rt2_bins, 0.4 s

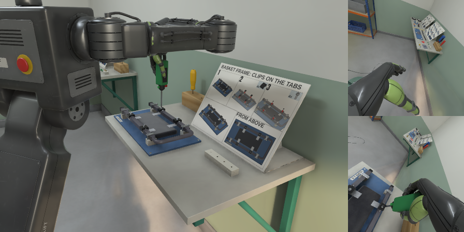R 509 -137 215, 12 -12 -99, 69 72 -1, 36, tips 6 17 124, 22 66 125, 6 71 125, -13 73 121, -27 67 109. L 332 481 368, 57 -50 -64, -45 -85 27, 96, tips 15 12 123, 21 -106 124, 4 -106 125, -13 -107 122, -28 -104 102. Base. Camera -515 -598 467, 87 33 -37, 36 -93 0

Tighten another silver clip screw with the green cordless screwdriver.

0 127 127 131 129 128 185 198 130 128 128 128 127 127 127 128 128 128 128 128 128 128 128 129 128 128 128 128 128 0 128 128 128 128 128 128 128 128 128 128 128 128 128 128 128 128 128 128
